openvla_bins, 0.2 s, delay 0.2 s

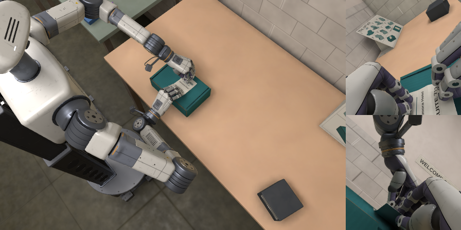R 8 -112 1162, 67 -42 61, 18 -71 -68, 0, tips 14 43 124, 19 54 125, 4 53 124, -12 48 120, -28 52 110. L 67 -162 1176, 34 49 80, -82 -27 51, 0, tips 14 -40 124, 21 -50 126, 4 -50 125, -13 -51 122, -27 -53 109. Camera 1933, -7 -38 -92

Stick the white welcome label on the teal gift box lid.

128 128 128 128 128 128 0 128 128 128 128 128 128 128 128 128 128 128 128 128 128 128 128 130 132 128 128 128 0 129 123 126 127 130 127 128 129 127 128 128 128 128 128 128
